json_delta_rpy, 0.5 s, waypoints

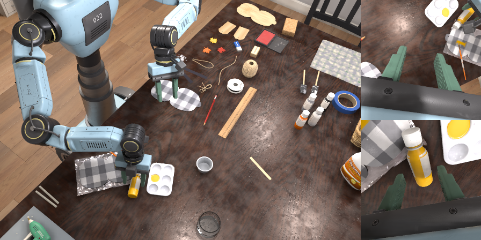R 536 -339 813, 10 -20 -97, 89 46 0, 52. L 492 -86 998, 30 -31 -90, -54 -83 10, 46. Camera 916 -687 1885, -30 50 -81, 82 57 4

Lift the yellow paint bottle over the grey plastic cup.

{"right": {"position": {"x": 0.0, "y": -0.2, "z": -33.0}, "rotation": {"roll": 0.1, "pitch": 0.0, "yaw": 0.0}}, "left": {"position": {"x": -0.2, "y": 0.0, "z": 0.1}, "rotation": {"roll": -0.1, "pitch": 0.0, "yaw": 0.1}}}
